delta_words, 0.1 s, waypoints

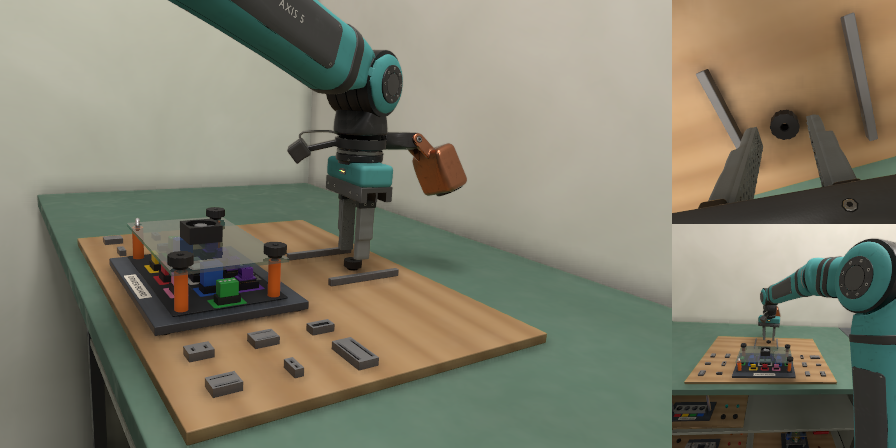R 36 210 754, 0 100 0, -42 0 91, 39. Camera 256, 1 23 97, 100 -5 0

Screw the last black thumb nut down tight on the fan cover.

R down 16 tipaway 0
